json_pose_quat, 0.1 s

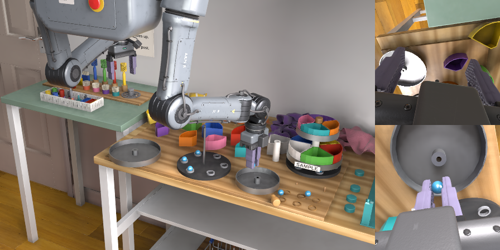R 314 -347 73, 0 0 -100, -96 27 0, 16. L 439 266 257, -1 0 -100, 95 -32 0, 94. Base. Camera -1008 -799 830, 81 43 -41, 47 -88 1
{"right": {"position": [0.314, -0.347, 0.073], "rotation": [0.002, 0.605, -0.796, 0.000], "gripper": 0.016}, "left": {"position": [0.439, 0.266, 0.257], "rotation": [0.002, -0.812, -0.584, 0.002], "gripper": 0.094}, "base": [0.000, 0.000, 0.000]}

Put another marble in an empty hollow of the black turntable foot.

{"right": {"position": [0.334, -0.300, 0.073], "rotation": [0.000, 0.606, -0.795, -0.002], "gripper": 0.000}}
